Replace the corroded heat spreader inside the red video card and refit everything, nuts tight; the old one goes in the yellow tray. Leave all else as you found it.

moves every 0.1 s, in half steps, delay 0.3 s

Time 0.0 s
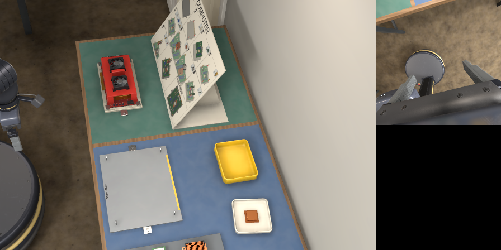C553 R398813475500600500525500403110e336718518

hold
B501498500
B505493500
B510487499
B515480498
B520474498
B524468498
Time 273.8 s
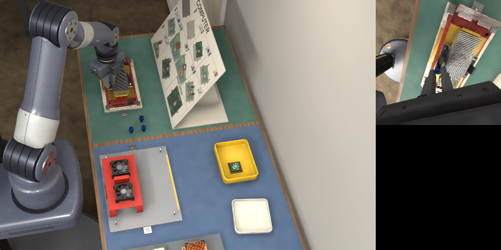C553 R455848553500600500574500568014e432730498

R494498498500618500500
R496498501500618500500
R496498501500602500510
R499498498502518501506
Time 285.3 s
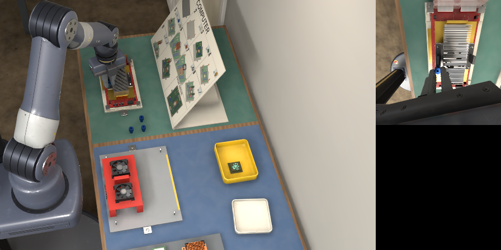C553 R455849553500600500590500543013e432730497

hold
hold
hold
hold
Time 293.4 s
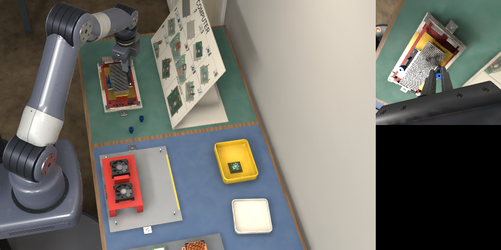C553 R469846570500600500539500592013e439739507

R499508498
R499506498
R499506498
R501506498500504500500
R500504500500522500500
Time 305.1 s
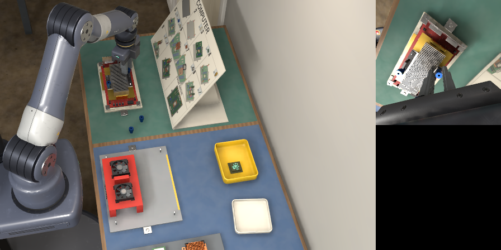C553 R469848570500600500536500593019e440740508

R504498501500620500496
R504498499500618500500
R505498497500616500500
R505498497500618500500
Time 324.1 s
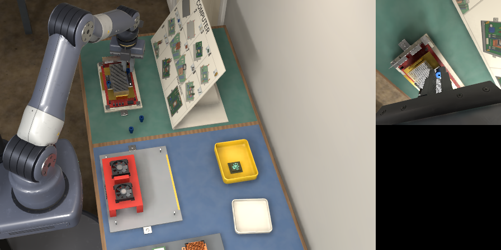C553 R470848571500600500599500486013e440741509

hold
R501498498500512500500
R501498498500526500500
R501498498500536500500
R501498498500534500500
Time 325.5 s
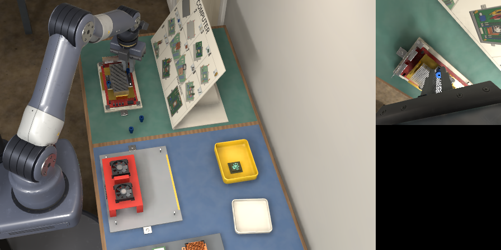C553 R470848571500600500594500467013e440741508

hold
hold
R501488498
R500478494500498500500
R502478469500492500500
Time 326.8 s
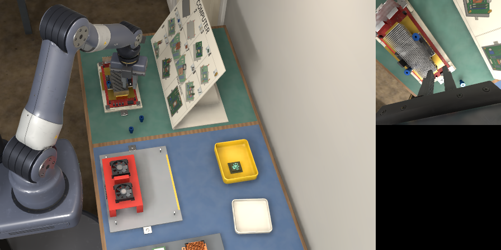C553 R473844545500600500599500490022e439730494

R511500397498472499500
R509510415500478500500
R507520436500484500500
R503524466498490499500
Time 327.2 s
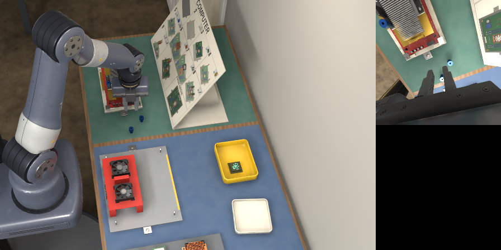C553 R475844522500600500599500512022e439723481

R501522488
R500514500
R500504500
hold
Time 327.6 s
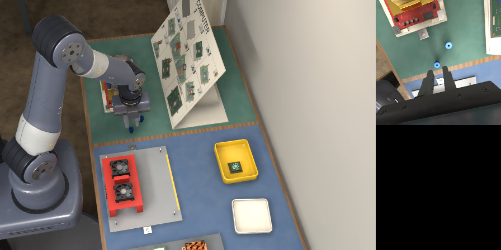C553 R476848511500600500598500522022e440722476

hold
R498506499
R498516499500502500500
R498524499
R499526498
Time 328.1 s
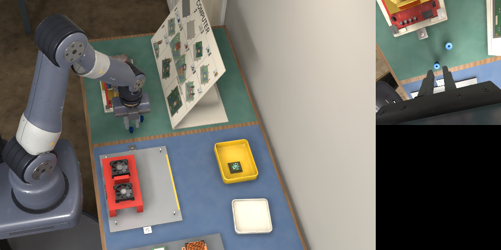C553 R476850511500600500598500522022e441723477

R499522498
R499516498
hold
hold
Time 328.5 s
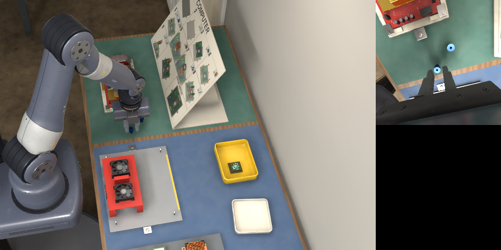C553 R476855511500600500598500521022e444725480

hold
R500500500502500501489
hold
hold
hold
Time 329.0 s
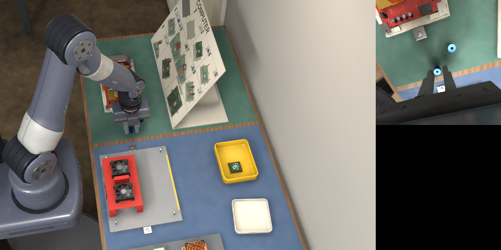C553 R476857511500600500598500521022e445726481

hold
R499498498500500500496
R499498498500500500505
R501498498
hold
R501494498
R499482498
R499462498
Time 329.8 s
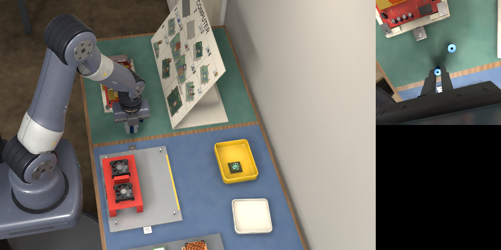C553 R476857511500600500598500521014e445726481

R500440500
R498434514500492500500
R495448540500476500500
R496466567500460500500
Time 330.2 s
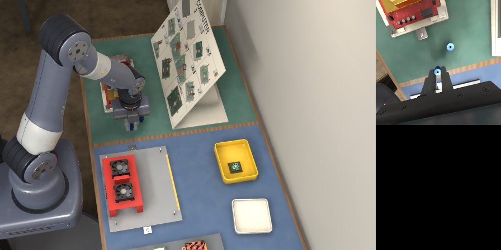C553 R476851511500600500598500521014e442724478

R495486586500448500500
R493498593500444500500
R493500595500444500500
R493500593502444501500
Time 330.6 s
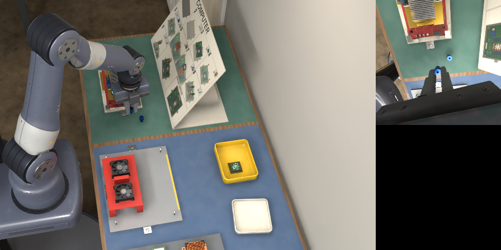C553 R475841522500600500591500542014e437721476

R493500595502442501500
R495504588502448501500
R495512573502456501500
R496518546502470501500
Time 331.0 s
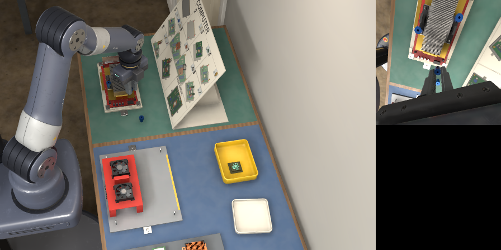C553 R474841543500600500564500577014e439727488

R499522520
R499518502
hold
hold
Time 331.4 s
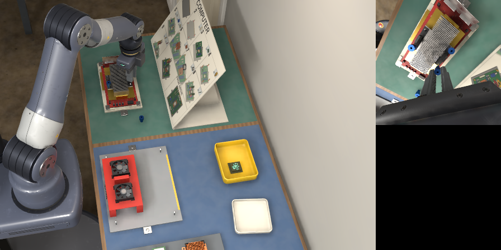C553 R473844557500600500540500592014e440733499

R501498498
hold
R501500498
R499504498
R499506498
R501508498
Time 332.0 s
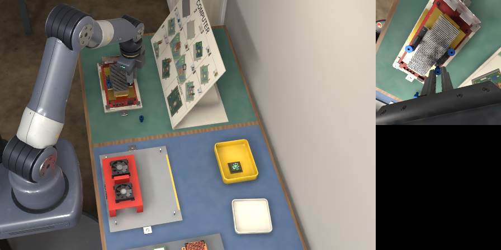C553 R473846557500600500540500592014e441734500

R501508498
R499506498
R499506498501510498500
R499504498501530498500
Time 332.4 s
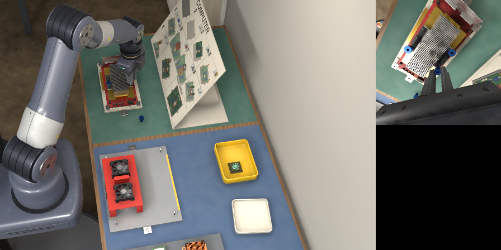C553 R474848557500600500540500592014e442735501

R499500496500558500500
R497500495500586500500
R497500495500604500500
R497500497500612500500
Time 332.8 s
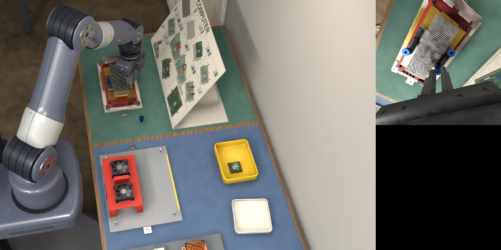C553 R473849557500600500549500587014e442735501

R495500496500616500500
R494500498500616500500
R496500499500616500500
R496500501500618500500
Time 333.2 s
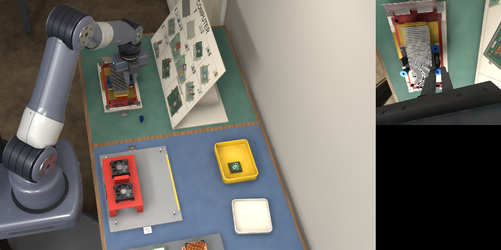C553 R473849557500600500595500531014e441735501

R496500499500590500500
R498500499500542500500
hold
R501500498500502500500
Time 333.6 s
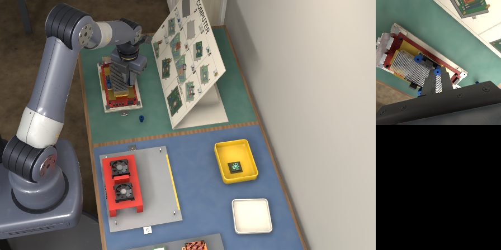C553 R472849557500600500584500446014e441735501

hold
hold
R501498496500452500510
R503498497500406500506
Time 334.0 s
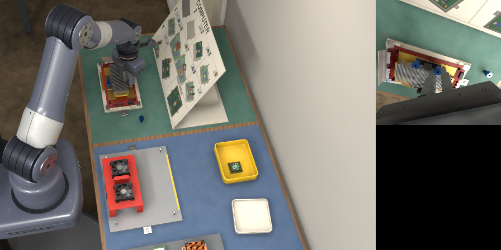C553 R471849557500600500572500431014e441735501

R505496497500392500500
R505498497500390500500
R505498497500390500500
R504498499500390500500
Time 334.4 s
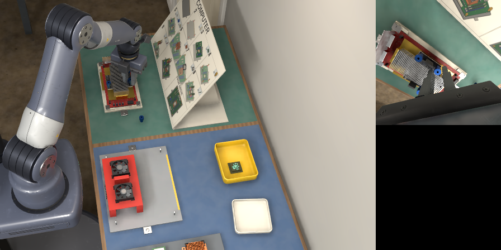C553 R472849557500600500595500469020e441735501

R504498501500390500500
R502500501500390500500
R502500501500390500500
R501498502500406500491
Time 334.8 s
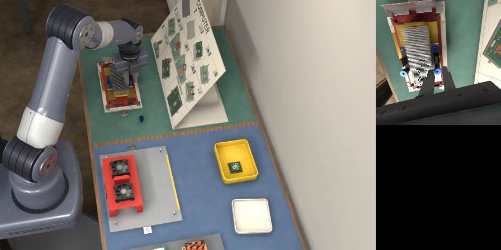C553 R473848557500600500587500550020e441735501

R500498500500486500500
R497498495502570501500
R497498495502612501500
R495498495500618500500
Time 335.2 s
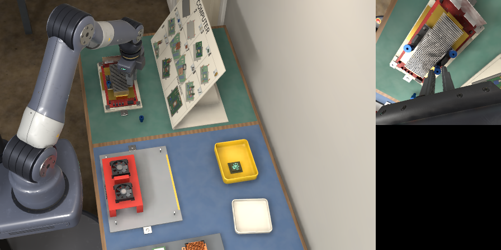C553 R473849557500600499535500594014e442735501

R495498496500618500497
R494498498500618500497
R494498498500620500497
R496498501500620500497
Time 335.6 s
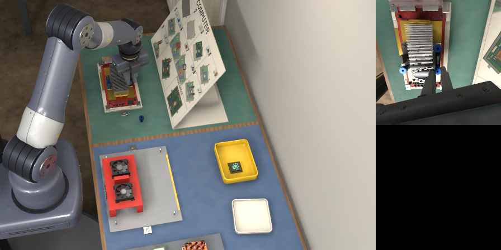C553 R473849557500600500592500540013e441735501

R496498501500618500500
R498498501501600498507
R500498500501520498500
R503498497502430501500
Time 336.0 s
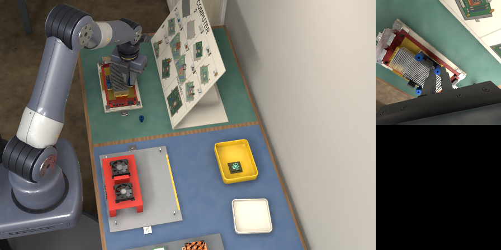C553 R472849557500600500588500453013e441735501

R504498495499388502500
R504498495500384500500
R504500499500384500500
R504500499500382500500
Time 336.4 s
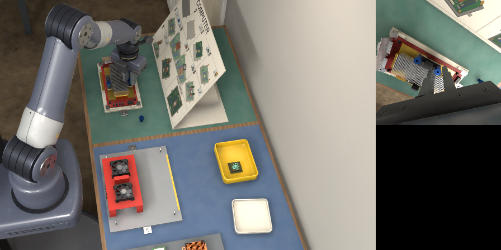C553 R472848557500600500591500459020e441735501

R504498499500382500500
R504498501500382500500
R501498502500382500500
R501500502500398500491
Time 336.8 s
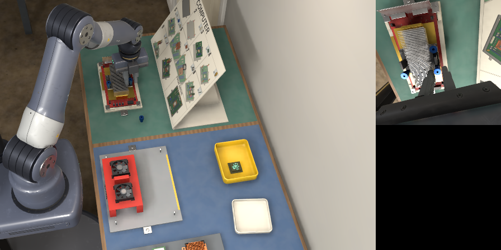C553 R473849557500600500589500545020e441735501

R501498498500480500500
R497498495500570500500
R497498495500612500495
R497498495500620500500
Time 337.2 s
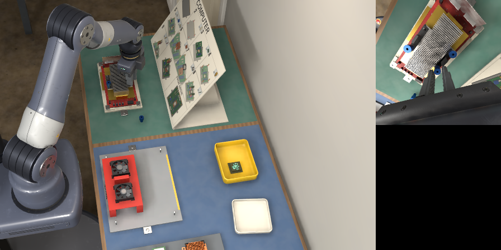C553 R473849558500600500535500594015e442735501

R495498496501618498500
R495498496501618498500
R494498498500620500500
R496498501500618500500
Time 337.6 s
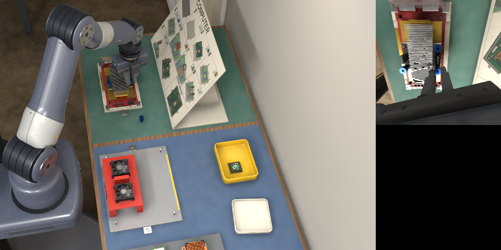C553 R473849557500600500592500540014e441735501

R496498501500618500500
R498498501502602499510
R500498500502520499506
R501498496500430500500
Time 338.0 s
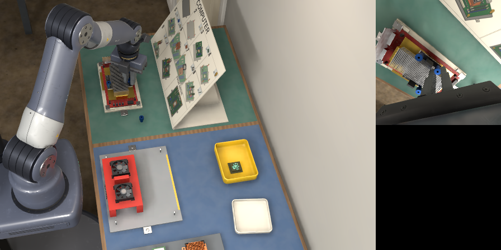C553 R472849557500600499588500453014e441735501

R504498495499390502500
R505498495500382500500
R505500497500382500500
R504500499500382500500
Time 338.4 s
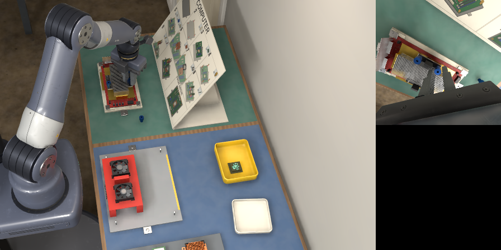C553 R472848557500600500591500458020e441735501

R504498501500382500500
R502498501500380500500
R502498501500382500500
R501498502500398500491
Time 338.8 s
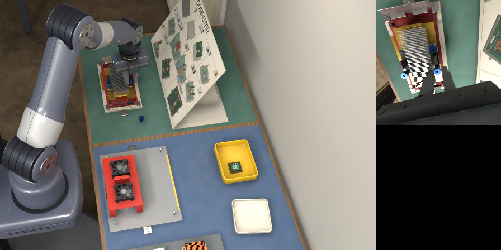C553 R473849557500600500594500534020e441735501

R500498500500480500500
R499500496500564500500
R497498495500604500500
R497498495501610498500
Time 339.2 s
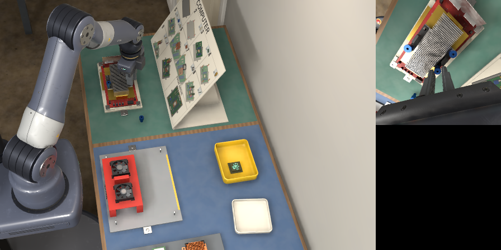C553 R473848557500600500534500594014e442735501

R497498497501610498497
R497498497500610500497
R496498499500612500497
R496498499500612500497
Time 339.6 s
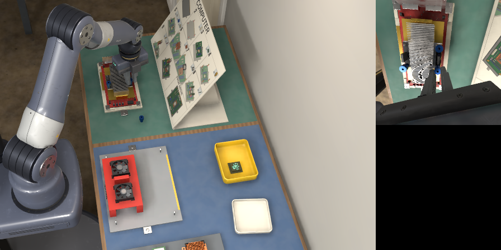C553 R473848557500600500589500545013e441735501

R496498501502612499497
R496498501501604498500
R498498499500564500500
hold
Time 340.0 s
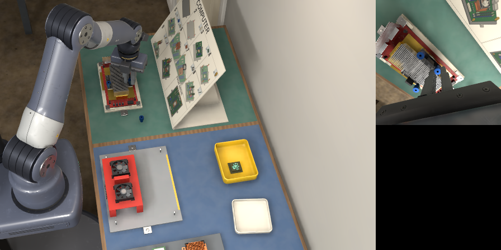C553 R472848557500600500593500463013e441735501

hold
hold
R503498497500454500507
R503498497500408500500
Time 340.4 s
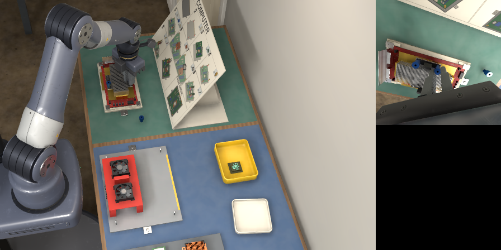C553 R471848557500600500572500430013e441735501

R505498497502390501500
R505500497502388501500
R505500497500390500500
R502498499500390500500
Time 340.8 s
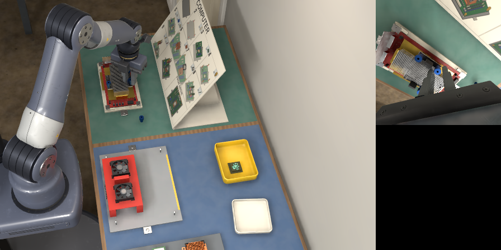C553 R472848557500600500595500468020e441735501

R502498501500390500500
R502498501500390500500
R501500502500390500500
R501500502500406500491
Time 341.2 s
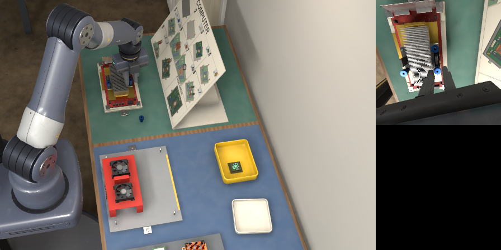C553 R473848557500600500587500550020e441735501

R501498498500486500500
R499498496501572498500
R497498495501610498496
R495498496500618500496
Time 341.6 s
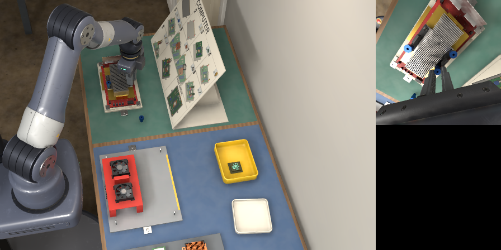C553 R473849558500600500535500594014e442735501

R495498496502620501500
R494498498502618501500
R494498498500618500500
R496498501500618500500
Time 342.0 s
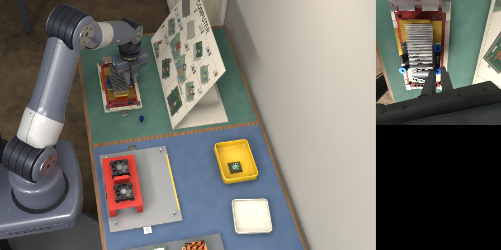C553 R473849557500600500592500540013e441735501

R496498501500618500500
R498498501500604500510
R500498500500520500507
R503498497500430500500
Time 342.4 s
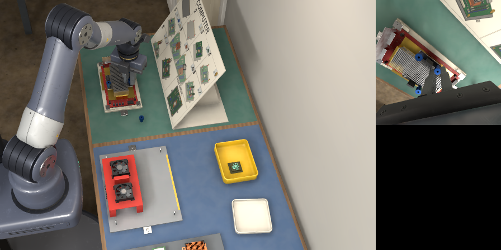C553 R472849557500600500588500453013e441735501

R504498495502390501500
R505498497502382501500
R505498497500382500500
R504500499500380500500
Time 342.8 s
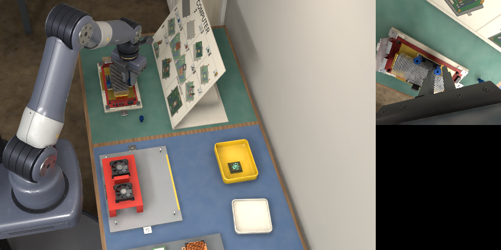C553 R472849557500600500591500458020e441735501

R504500499500380500500
R504498501500382500500
R501498502500382500500
R501498502500398500491
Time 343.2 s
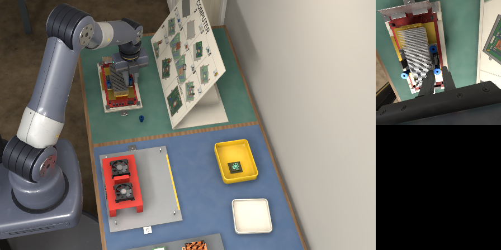C553 R473849557500600500589500545020e441735501

R501498498500482500500
R497498495500570500500
R497498495501612498495
R495498495501618498500
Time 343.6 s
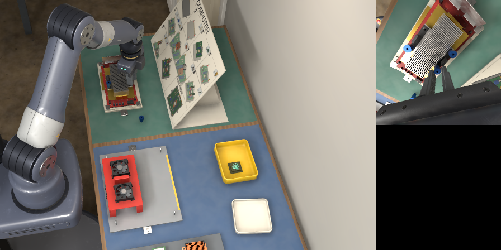C553 R473849557500600499535501594014e442735501

R495498496501618498500
R494498498502618501500
R496498499502618501500
R496498501500618500500
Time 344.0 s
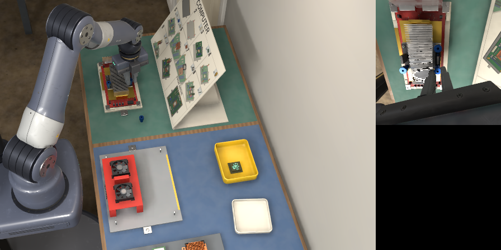C553 R473849557500600500592500540014e441735501

R496498501500618500500
R498498501501602498510
R500498500501518498506
R503498497502430501500
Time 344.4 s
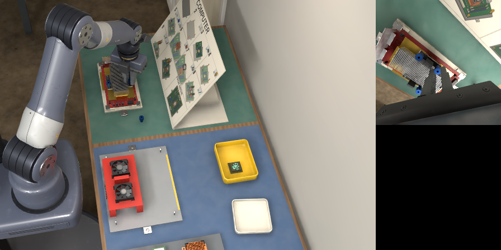C553 R472849557500600499588500453014e441735501

R504498495501390502500
R504498495500384500500
R504500499500384500500
R504500499500382500500
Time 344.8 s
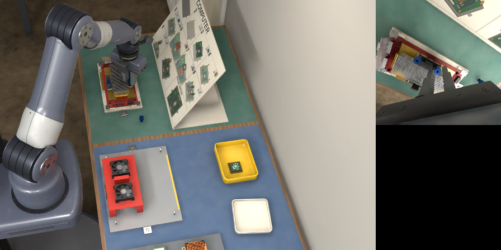C553 R472848557500600500591500459020e441735501

R504498499500382500500
R502498501500382500500
R501500502500380500500
R501500502500398500491
